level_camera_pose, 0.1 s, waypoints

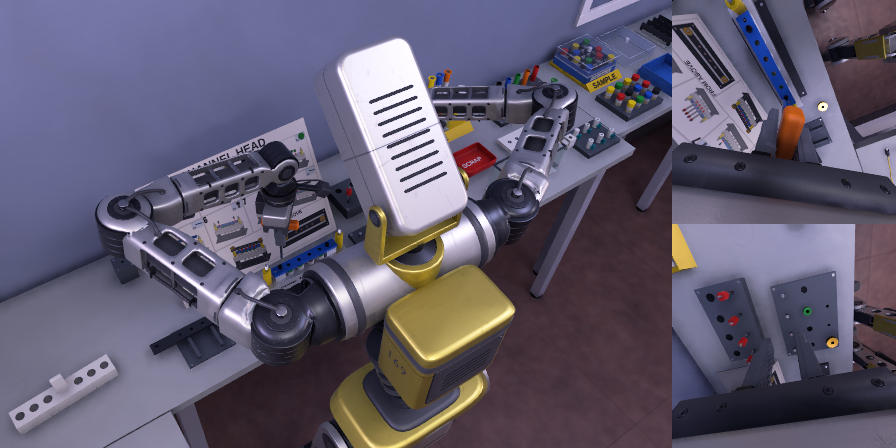R 183 1044 1051, 0 100 0, 56 0 -83, 27. L -81 995 812, 0 100 0, -12 0 -99, 15. Base. Camera 1216, 2 76 65, 100 -3 0
R546761513500600500556500417027 L480749453500600500488500401015 B500500500

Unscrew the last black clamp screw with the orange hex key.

R546761513500600500557500418027 L484748456500600500419500441000
